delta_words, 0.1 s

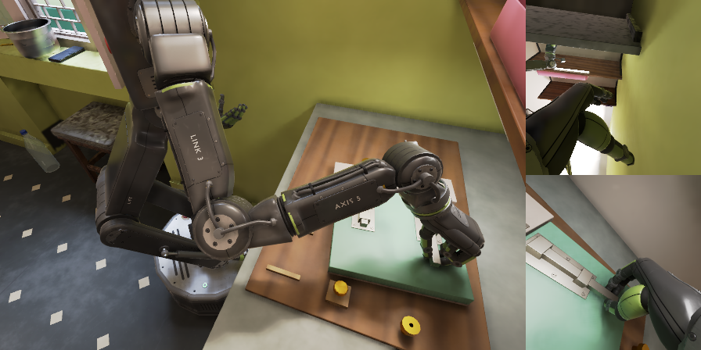R 311 487 256, -2 99 -13, 96 -2 -27, 10, tips 15 34 124, 24 59 126, 6 59 125, -10 43 56, -22 42 51. L -132 546 919, 46 -73 50, -76 -3 65, 96, tips 15 12 123, 21 -106 124, 4 -106 125, -13 -107 122, -28 -104 102. Base. Camera 1344, -2 72 70, 100 3 0

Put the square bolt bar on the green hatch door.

R right 2 away 9 close 10t501512496i500494498m499495498r500500500l500500500 L right 0
